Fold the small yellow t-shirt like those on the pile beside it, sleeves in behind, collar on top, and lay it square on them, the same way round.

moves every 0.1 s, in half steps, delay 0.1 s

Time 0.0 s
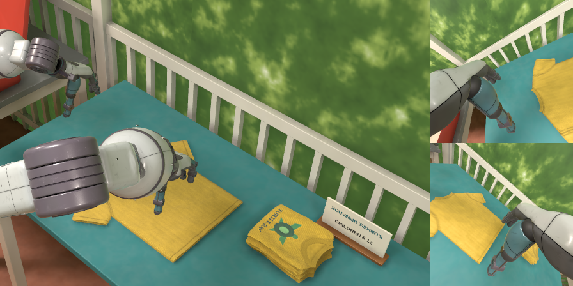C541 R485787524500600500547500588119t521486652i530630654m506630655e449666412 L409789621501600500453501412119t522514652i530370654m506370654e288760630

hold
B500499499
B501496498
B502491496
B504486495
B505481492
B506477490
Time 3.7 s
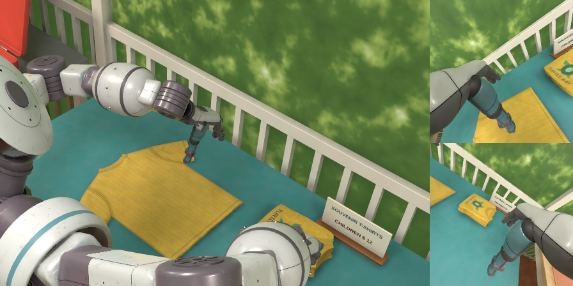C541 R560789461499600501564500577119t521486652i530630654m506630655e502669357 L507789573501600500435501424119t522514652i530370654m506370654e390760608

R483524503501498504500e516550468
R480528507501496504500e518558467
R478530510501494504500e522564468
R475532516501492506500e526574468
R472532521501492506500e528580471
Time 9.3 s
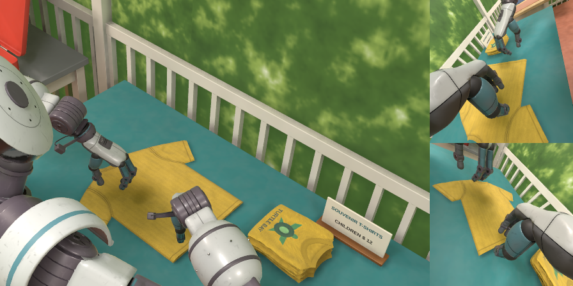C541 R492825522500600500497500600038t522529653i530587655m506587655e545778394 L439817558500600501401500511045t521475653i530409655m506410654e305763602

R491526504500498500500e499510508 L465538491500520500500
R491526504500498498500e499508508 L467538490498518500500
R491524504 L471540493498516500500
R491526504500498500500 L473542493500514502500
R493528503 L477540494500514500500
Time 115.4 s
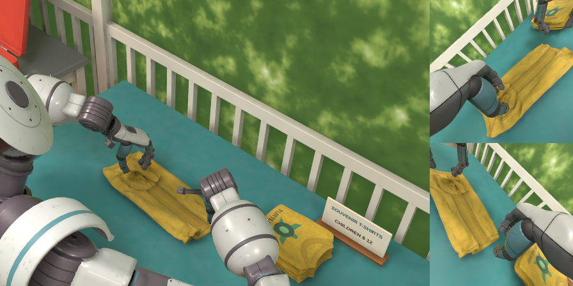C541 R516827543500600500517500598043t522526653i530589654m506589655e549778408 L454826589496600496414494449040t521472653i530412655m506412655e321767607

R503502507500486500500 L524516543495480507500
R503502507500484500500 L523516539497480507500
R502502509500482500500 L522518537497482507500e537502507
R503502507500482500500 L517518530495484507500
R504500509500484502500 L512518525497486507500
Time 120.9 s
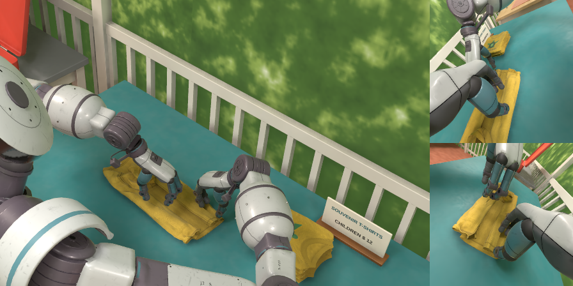C541 R515839558500600500427500568044t521526653i530590654m506590655e548784433 L475828555495600498401496512043t521474653i530410655m506410655e348772611

R500504500 L535508474501532496500
R500506500 L535508474499534496500e543498500
L533510476499534496500e543496498
R500504500 L532510480501532496500
R500504500 L530510481501532496500
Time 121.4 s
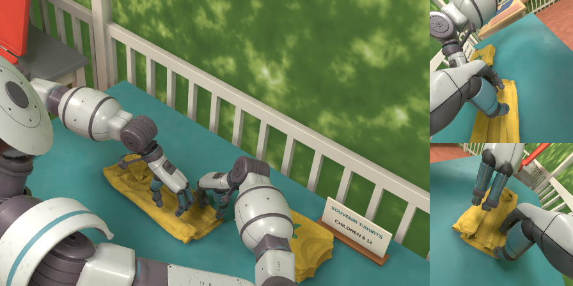C541 R515840558500600500427500569044t521526653i530590654m506590655e548784432 L484830548498600499409499541043t521474653i530410655m506410655e360772611

R500506500500502500500 L528510483501530496500
R500504500 L525512484500524498500
R500504500 L523516488500516500500
L520520490500510500500
R500504500 L518522489500510500500
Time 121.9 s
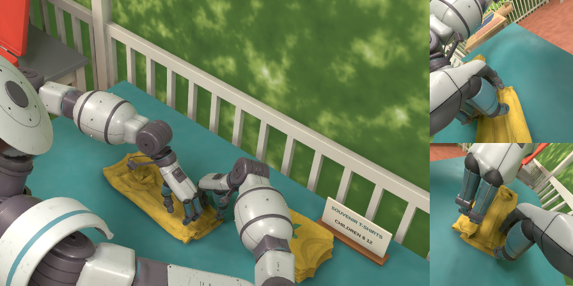C541 R515842558500600500428500569044t521526653i530590654m506590655e547785432 L491833544500600500420500560043t521474653i530410655m506410655e369773609

L516524491500510500500
R500504500 L516524493500508500500
L514526492500508500500
R500504500500502500500 L511524494500508500500e517508495
L511522496500506500500e513506496
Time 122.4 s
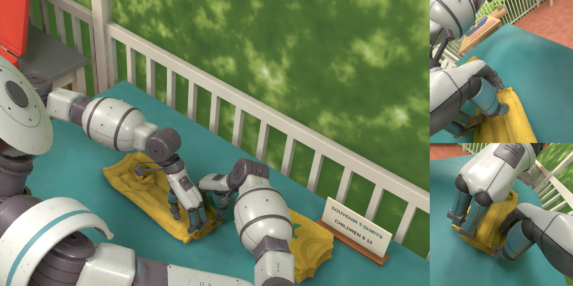C541 R515842558500600500428500569044t521526653i530590654m506590655e547785432 L496840542500600500426500567043t521474653i530410655m506410655e376778607

L509516498500506500500e511506496
R500500500 L505510497e507504497
R500502500
hold
hold
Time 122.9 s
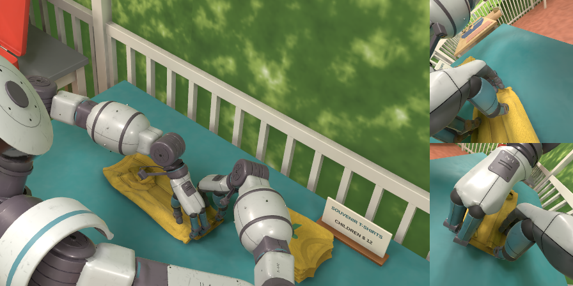C541 R515843558500600500429500570044t521526653i530590654m506590655e547785432 L497843541500600500428500570043t521474653i530410655m506410655e378778606

hold
R500504500 L500504500
R498506502 L500508502
R498510502 L498510502
R498510502 L497510504498500498500
R498512502 L498510502
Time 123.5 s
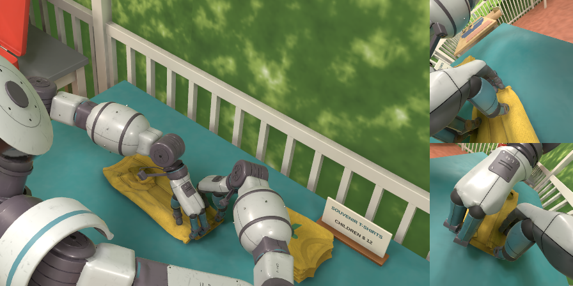C541 R515844558500600500428500570044t521526653i530590654m506590655e547786432 L497844542500600500428500570043t521474653i530410655m506410655e378779606

R498510502 L498510502
hold
hold
hold
L500502500t500501500
R500502500
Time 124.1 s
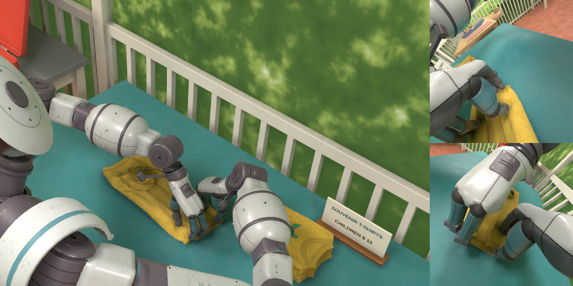C541 R514846559500600500429500570044t521526653i530590654m506590655e547787432 L497846542501600500428501570043t521474653i530410655m506410655e376780606

R500504500 L500504500
R500506500 L500506500
R500506500
R500506500 Lt501500500
Rt500502500i500499500m500498500 Lt501498500i500503500m500502500
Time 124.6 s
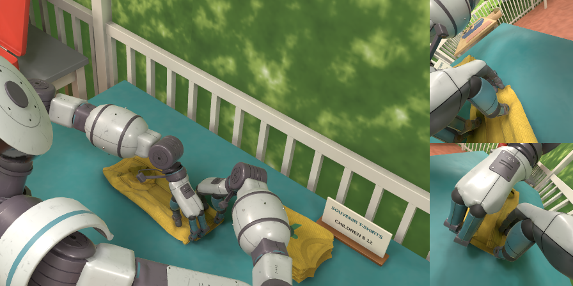C541 R514846559500600500429500570044t521526653i530590654m506590655e546787432 L497846542501600500428501570044t521474653i530410655m506410655e376781606

R500506502m500499500 L498504502t501497499
R497504504t500508498i500496499m500497499 L497504504t501492499i500506499m500503499
R497504504t501516497i500490499m500495499 L495504505t501486498i500509498m500505499
R497506504t502523494i500486497m500493498 L495504505t501480496i500512497m500507498
R497504506t502520495i500487497m501492498 L495504505t502479494i500513496m500508498
R495504505t501514496i500490497m501493498 L497504506t501484495i500511497m500507498
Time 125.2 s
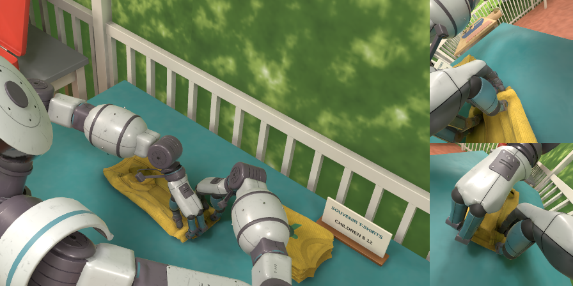C541 R514847559500600500429500570020t523542650i530580653m506584653e546787433 L496847543501600500428501570021t522461651i530420653m506417653e375781606

Rt500508498i500493498m500494499 L497504506m500505500
R495504503t500507498i500493499m500495500 L497504506t500494499i499505500m500504500
R495504505t500508498i500493499m500496500 L495502503t501493499i499506499m500505500
R495504505t501509497i500492498m500495499 L495504505t501492498i500508498m501505499
R497504506t501511497i499491498m500495500 L495504505t501491497i500509497m501505499
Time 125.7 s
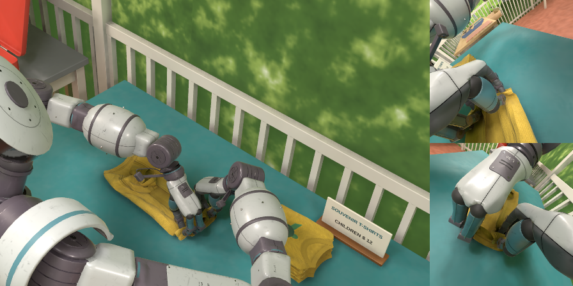C541 R513847560500600500429500570004t523550649i530573652m506576652e546788434 L495847544501600500428501570002t523449649i529428652m506424652e374781606

R495506505 L495506505t501490497i500510497m500505499
R495506505t501512496i500490497m500495499 L495506505t501489496i500511497m500505499
R495506505t501514495i500489496m500495498 L495506507500500502500t501488496m500505499
R497506506 L495506507t501487495i499512496m500506499
R497506506m500495499 L495506507i499512496
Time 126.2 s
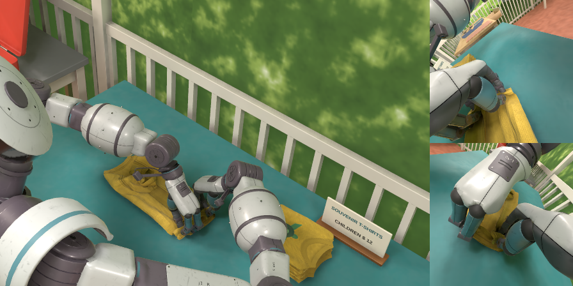C541 R511847561500600500429500570002t523550650i530572653m506573652e546788435 L494847544501600500428501570001t523449649i530428653m506427652e373781606

R497506506t501515495 Lt501486495i499513496m500506499
R497506506i500488496 L497506506
Rm501495498 L497506506t502485494i500514495m501506498
Rt501516494i500487496m501494498 Lt502484494m501506498
hold
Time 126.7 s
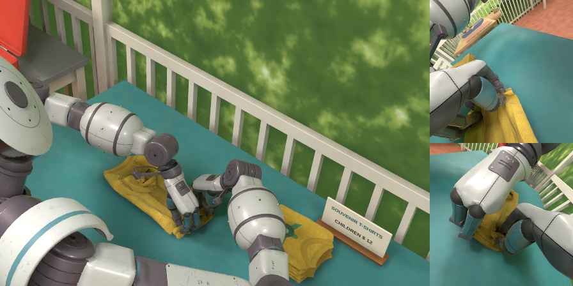C541 R511847562500600500429500570002t523550650i530572653m506572653e546788437 L493847545501600500428501570000t522449650i529429654m506429653e372781607

hold
Rm500494498 Lm500506498
hold
Ri499487495 Lt501483494
Rm500494497 Li500515495
R500508500
R500506500 L500506502m500507497
R495498505 L495498507500500500500t501482493i499516494
R490490510498500498500t501517494 L490490510498500500500
R487482514497498495500 L487482514496498497500m501507498
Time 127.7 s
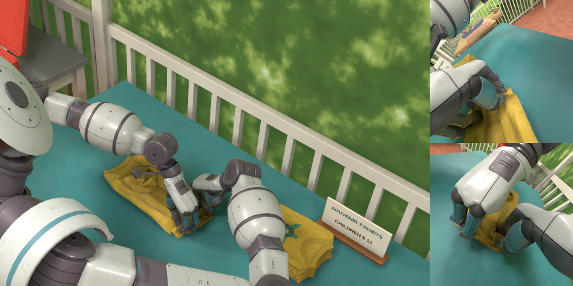C541 R510846563500600500429501570001t523550651i530572653m506571653e546788438 L492846546501600499429501570000t523449651i531430654m506430653e370780607

R485476515497498495500 L485476515
R483474515496500497500t501517493i499486495m501493498 L483474515496500497500
R483472515496500497500 L485472514496500497500t501481493i498516494
R483472517497500495500t501518493 L485472517497500495500m500506497
R482470519497498495500i500485495 L483470517497498495500
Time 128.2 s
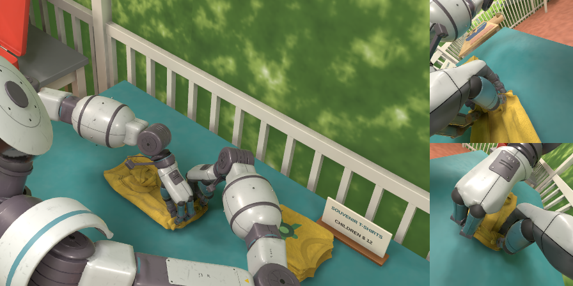C541 R506839567504600497428505569001t523550651i529572654m506570654e546785444 L488839550504600497428506569000t522449651i529429655m506431653e363778608

R480468521495498495500 L480470519496498497500t502481492i500517493m500507497
R480468521495500495500t501519493m500493497 L480468519494500497500
R478470520495500495500i500485494 L480468523495500495500e464484506
R478468522495500495500 L478470522495500495500
R477468524495498495500t501520492i500484494 L478468522495498495500
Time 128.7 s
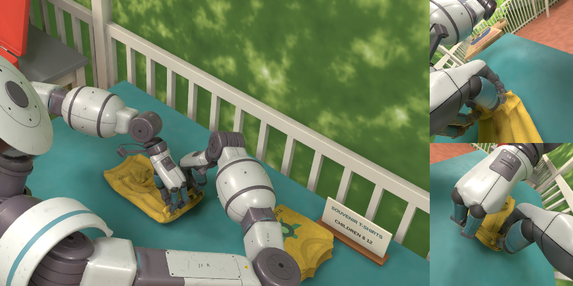C541 R501832571508599493428511569001t523550651i530572654m506570654e546782451 L484832555508599493428510569000t523449651i531429655m506432653e356776609

R475468524495498493500e498474542 L478468522495498495500
R475468524495498493500 L475468524495498495500
R473464525493500493500m500492497 L475468524493500493500
R475464526493500493500 L475464526491500492500
R473464527493500493500 L475464526491500492500
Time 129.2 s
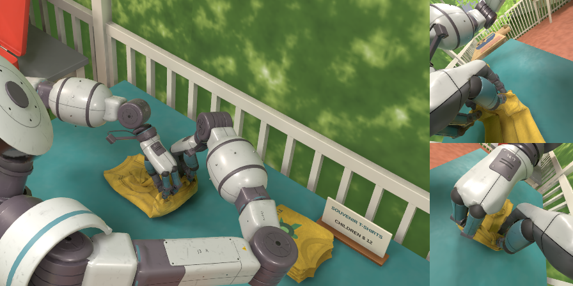C541 R494823578514598487428519567000t524550652i531571654m505570654e544775465 L477823561514598488428519567000t523448651i531429655m506432653e343773610

R473464527494498491500 L475464526493500493500
R473466527492498490500 L475468526493498493500e458490496
R473468527492500490500 L475470526491498492500e456490496
R473474527493500493500 L473474527491500492500t501481492
R473480527493500493500 L473480525493500493500
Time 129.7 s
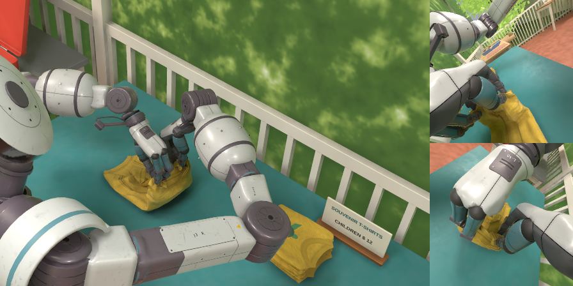C541 R488814585522596481430529565000t523550652i531571654m505570654e540769479 L471814567521596482429528565000t523448651i531429655m506432653e332771608

R473484527493498493500 L475486526493498493500
R473492527494498491500t501521492 L475492526491498492500
R473498527494498491500e477478547 L473498525491500492500
R473504527493500493500 L473504525493500493500
R474504528493500493500i498484494 L475508524494500491500
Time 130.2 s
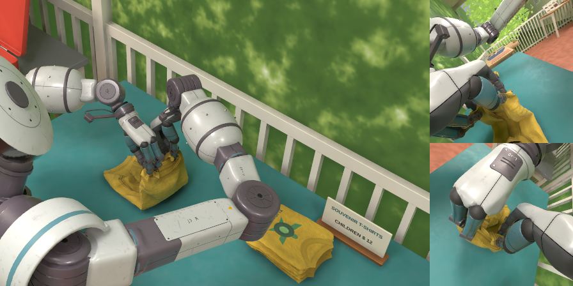C541 R481812591529593476431537562000t523550652i531571654m505570654e534764491 L464812574528593476431537562000t523448651i531429655m506432653e322773605

R475512524493500493500 L477510524493498493500
R475512524494498491500 L477514524491498492500
R475514524493498493500m501492497 L478514522493500493500e472506489
R476518522493498493500 L476518520493500493500e474504489
R478520520495500493500 L478518520495500493500
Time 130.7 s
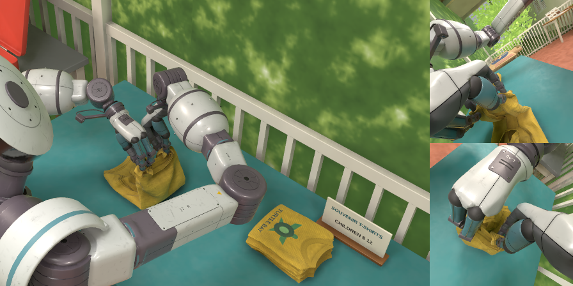C541 R476815597534589471433545559000t523549652i529571654m505569654e528763500 L459815579534590471433544560000t523448651i531429655m506432653e315775603

R478520520495500493500t502522491 L480522521493500495500
R480520519495500493500i501483494 L482522519495500495500
R482522519495498495500 L483522517495498495500
R483520517497498495500 L483522515495498495500
R485520514497500495500 L485520514
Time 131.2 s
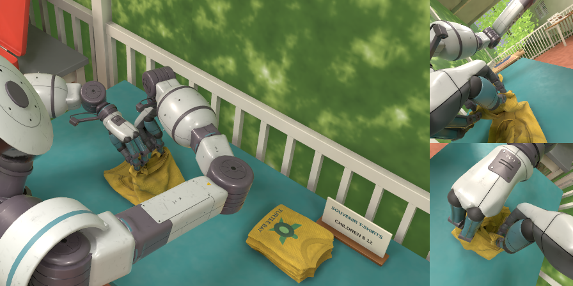C541 R471820601539586467435551557000t524549652i531570655m506569654e520764508 L454820583539586467435551557000t523448651i531429655m506432653e310777600

R488512508 L492512509498500498500
hold
hold
L500500498
hold
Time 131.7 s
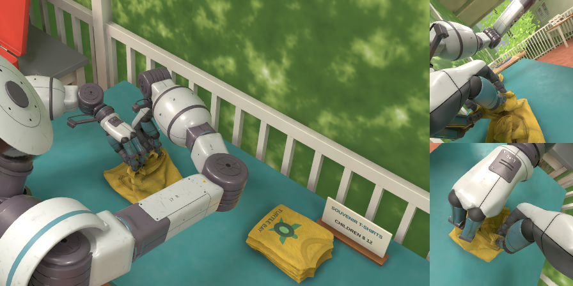C541 R469822603540585466437553556000t524549652i531570655m506569654e517764511 L453822585540585466436552556000t523448651i531429655m506432653e308779598

hold
hold
R495504505 L497504506498500498500
R490510510498500498500 L492508509
R485514515496500497500 L487514514496500497500
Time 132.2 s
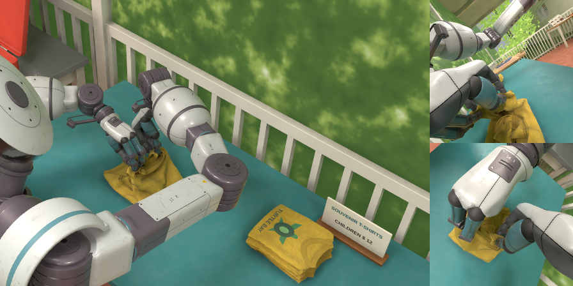C541 R468823604541585466437553556000t524549652i531570655m506569654e516765512 L452823586541585466436553556000t523448651i531429655m506432653e308779598

R482514519496498497500 L483516515496500497500
R482516519497500495500e475496524 L483518517497500495500
R478516518e473496525 L483516517497500495500e491502494
R480516519497500495500 L483518517496500497500
R480518521 L483518517496500497500
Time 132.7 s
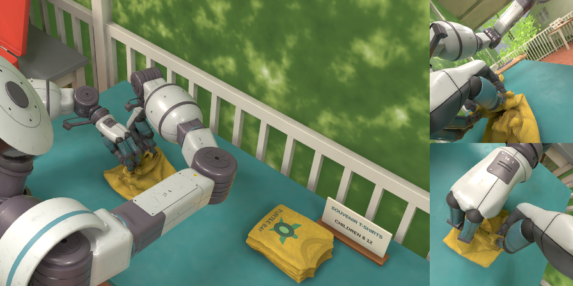C541 R463827608543582463438557554000t524549652i531570655m506569654e509764518 L448827590543582463438557554000t523448651i531429655m506432653e305781596

R480520521499500496500 L483522517496500497500
R478520520499500496500 L483520517497500495500
R478518518 L483518517
R480518519498498498500t501523491 L483518515498500498500
R483516517498500498500 L485518514
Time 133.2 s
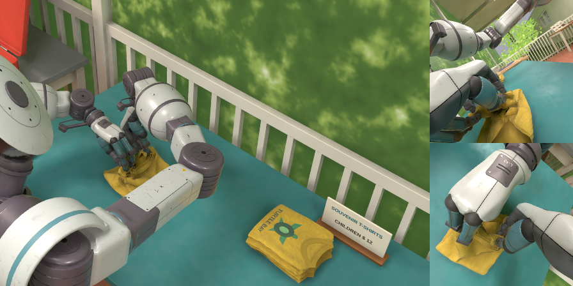C541 R459832613545581462440559553000t524549652i531570655m506569654e502766522 L444832593546580461440560553000t523448651i531429655m506432653e304783595

R483516515498500498500m501492496 L487518514498500498500
R485516514 L489516514
R485514514 L490514512
R488512512498500498500 L490512508
R490510510 L491510506498500500500
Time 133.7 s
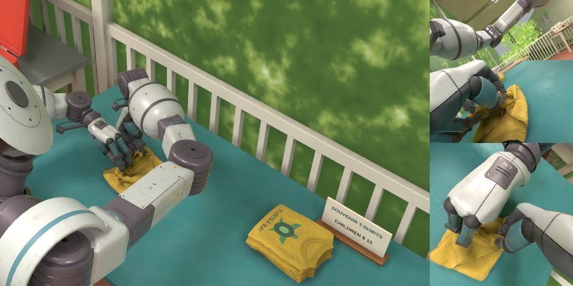C541 R455836617546579461441561553000t524549652i531570655m506569654e496767526 L441836597547579461441561552000t523448651i531429655m506432653e303784594

hold
hold
hold
hold
hold
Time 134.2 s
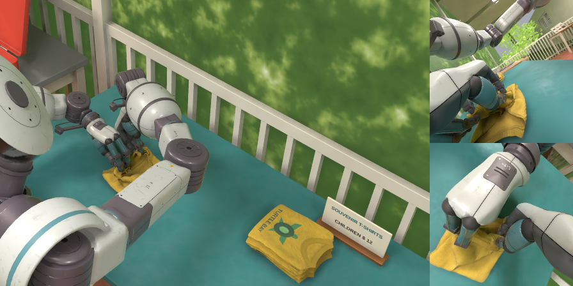C541 R454836617547579460441562552000t524549652i531570655m506569654e493768528 L440836597547579460441562552000t523448651i531429655m506432653e303785593

R498504500 L496504497e498494502
R496508499 L491508494502502498500e494492501
R496510499 L489508492
R496508499 L490508490
R498508500 L492508490
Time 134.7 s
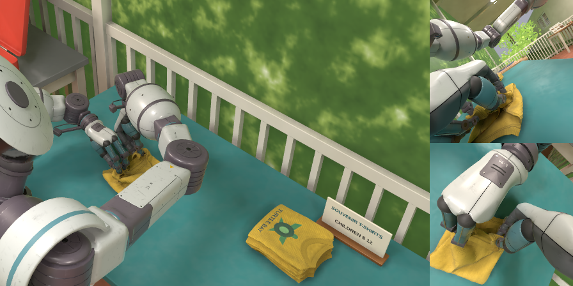C541 R453838617547579460441562552000t524549652i531570655m506569654e493769528 L438838596547579460442561553000t523448651i531429655m506432653e302784593

R498508500 L492508490
R498506500t500516494i498489496m500496498 L493506495t500488495i499512495m501503498
R498504500502500502500t498505498i498495498m500499499 L496504497500500502500t499499500i499505498m500499500
R500502500505500507500t498493501i499504500m500506501e516500491 L498502500505500507500t498510502i499496500m500493501
R502500500510500512500t498495501i500501500m500503500 L500500500510500512500t498508502i499498500m500496501
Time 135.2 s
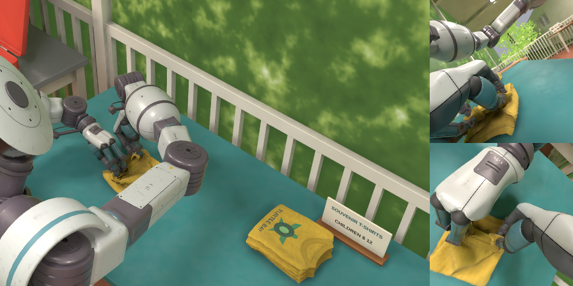C541 R453839617546579461441561553002t523548652i530571655m506570654e493770528 L437839594546579460441561553000t522450652i530430654m506431654e300784592

R502498500514500515500t498492501i500504500m500505500 L500498500514500515500t499511502i500494501m500494501
R500500500513500517500t499492500i500506500m500506500 L500498498514500515500t500508500i500494500m500494500
R495500503513500517500t500495500 L495498503513500517500t500505500m500495500
R488500508513498517500t500501500i500501500m499500500 L488500510513500517500t500499500i500501500m500501500
R486500512515500517500t500499500i500501500m500501500 L485500514513500517500t500501500i500499500m500499500
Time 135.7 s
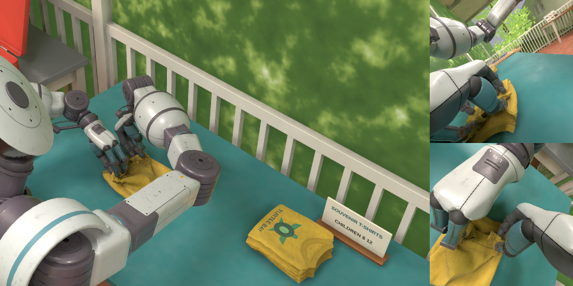C541 R452840618535589470433546559020t521538653i530578655m506578655e500773522 L436840595535589470434546559020t521462653i530422654m506422654e300779594

R486500512513500517500t500499500 L485498514514500515500m500499500
R488500512514500515500 L486498512515500515500
R488500512514500515500t500499500i500501500m500501500 L486498512515500517500i500499500m500499500
R484502511513500517500 L486500512513500517500
R486500512513500517500 L486500512514500515500e499478506
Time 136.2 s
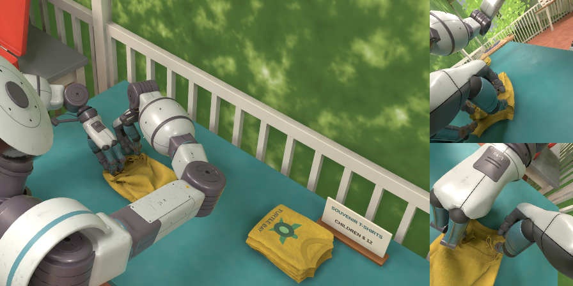C541 R447840622522596481428529563021t521537653i530579654m506579655e504778518 L431840599522596482428529564021t521463653i530421654m506421654e299774596

R488500512513500517500 L486500512514500515500e501478506
R488500512515500517500t500499500i500501500 L486498512513500517500t500501500i500499500
R486500512515500517500 L486500510513500517500
R486502510514500515500 L486500512513500517500
R486502512514500515500e507522483 L486500512513500517500
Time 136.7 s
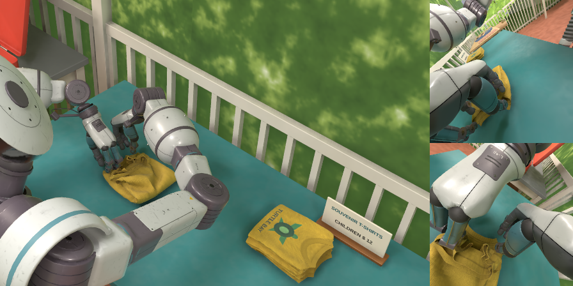C541 R443840625508599493425511565023t521536653i530580655m506579655e506785513 L427840602509599493426511566022t521464653i530420654m506421654e300769597

R486500512514500515500t500499500i500501500m500502500 L486500512514500515500t500501500i500499500m500498500
R490494508508500510500 L490492508508500510500
R495484505503500505500i500501500 L493484507t501501500i500499500
R495482503t500498500i500502500m500501500 L495480505t501502500i500498500m500498500
R498482502i500501500 L495482505
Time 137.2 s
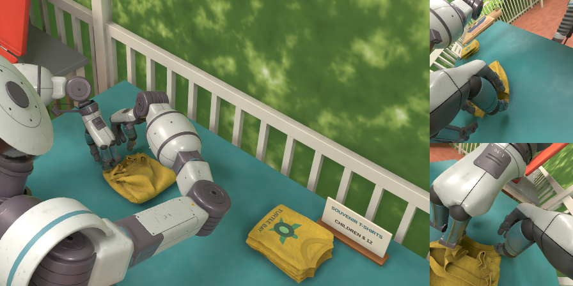C541 R441838628500600500425500566025t521535653i530581655m506581655e507788510 L424838605500600500425500566025t521465653i530419654m506419654e300767598

R502476498t501498500i500502500m500502500 L502476500t500502500i500498500m500498500
R512468492i500501500 L509470494
R516466489t500498500i500503500m500503500 L514466488t500502500i500498500m500498500
R517466487t500499500i500501500m500501500 L514466488
R515466486t500497500i500502500m500502500 L514466490t500503500i500498500m500498500
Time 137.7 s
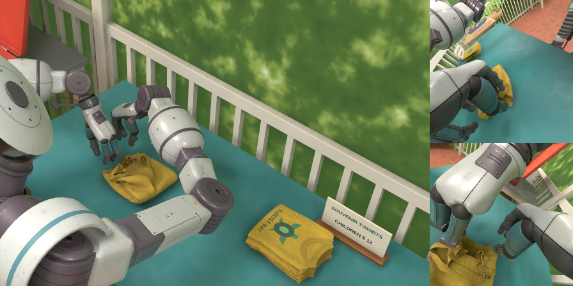C541 R443830626500600500425500566032t521532653i530584655m506584655e510785509 L426830604500600500425500566031t521468653i530416654m506416654e301766599

R514468488t500498500 L514468492t500502500i500498500e511486508
R509480494 L509480494e505490505
Ri500501500
L500500500500500500500
hold
